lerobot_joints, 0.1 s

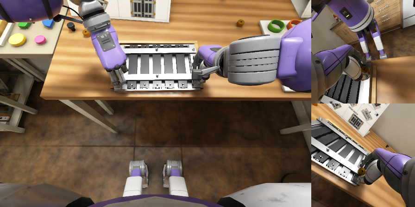R joints 105 57 -106 143 31 -80 93, 382 -138 49, -1 -1 -100, 100 5 -1, 32, tips 15 24 124, 24 71 126, 6 71 126, -10 42 59. L joints 112 42 -106 100 124 -79 -103, 378 125 50, 0 0 -100, 88 47 0, 33, tips 15 -22 125, 24 -70 126, 6 -70 125, -10 -41 60. Torso joints 456. Base. Head 0 69. Camera 131 0 435, 36 0 -93, 0 -100 0
{"right_j1.pos": 104.7, "right_j2.pos": 56.8, "right_j3.pos": -106.4, "right_j4.pos": 143.3, "right_j5.pos": 30.9, "right_j6.pos": -80.1, "right_j7.pos": 92.9, "right_grip.pos": 33, "right_thumb_x.pos": 15.0, "right_thumb_y.pos": 23.8, "right_thumb_z.pos": 124.2, "right_index_x.pos": 23.9, "right_index_y.pos": 70.9, "right_index_z.pos": 125.6, "right_middle_x.pos": 6.3, "right_middle_y.pos": 70.7, "right_middle_z.pos": 125.6, "right_ring_x.pos": -9.9, "right_ring_y.pos": 41.8, "right_ring_z.pos": 59.3, "left_j1.pos": 112.2, "left_j2.pos": 42.0, "left_j3.pos": -106.2, "left_j4.pos": 99.7, "left_j5.pos": 123.9, "left_j6.pos": -78.9, "left_j7.pos": -102.5, "left_grip.pos": 34, "left_thumb_x.pos": 15.4, "left_thumb_y.pos": -21.7, "left_thumb_z.pos": 124.6, "left_index_x.pos": 24.0, "left_index_y.pos": -69.8, "left_index_z.pos": 125.5, "left_middle_x.pos": 5.8, "left_middle_y.pos": -69.6, "left_middle_z.pos": 125.4, "left_ring_x.pos": -9.8, "left_ring_y.pos": -40.8, "left_ring_z.pos": 59.7, "t1.pos": 455.5, "forward.pos": 0.0, "left.pos": 0.0, "turn_left.pos": 0.0, "pan.pos": -0.1, "tilt.pos": 68.8}

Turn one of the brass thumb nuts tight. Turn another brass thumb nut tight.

{"right_j1.pos": 108.9, "right_j2.pos": 66.0, "right_j3.pos": -109.3, "right_j4.pos": 140.2, "right_j5.pos": 37.5, "right_j6.pos": -55.3, "right_j7.pos": 62.5, "right_grip.pos": 35, "right_thumb_x.pos": 15.1, "right_thumb_y.pos": 23.2, "right_thumb_z.pos": 124.2, "right_index_x.pos": 23.9, "right_index_y.pos": 71.3, "right_index_z.pos": 125.6, "right_middle_x.pos": 6.3, "right_middle_y.pos": 71.2, "right_middle_z.pos": 125.6, "right_ring_x.pos": -9.9, "right_ring_y.pos": 40.8, "right_ring_z.pos": 64.6, "left_j1.pos": 112.0, "left_j2.pos": 50.3, "left_j3.pos": -106.3, "left_j4.pos": 106.4, "left_j5.pos": 122.9, "left_j6.pos": -64.9, "left_j7.pos": -83.9, "left_grip.pos": 34, "left_thumb_x.pos": 14.8, "left_thumb_y.pos": -21.9, "left_thumb_z.pos": 124.7, "left_index_x.pos": 23.9, "left_index_y.pos": -70.7, "left_index_z.pos": 125.5, "left_middle_x.pos": 5.8, "left_middle_y.pos": -70.2, "left_middle_z.pos": 125.6, "left_ring_x.pos": -9.8, "left_ring_y.pos": -40.3, "left_ring_z.pos": 65.3, "t1.pos": 455.1, "forward.pos": 0.2, "left.pos": 0.0, "turn_left.pos": 0.0, "pan.pos": -0.1, "tilt.pos": 68.8}
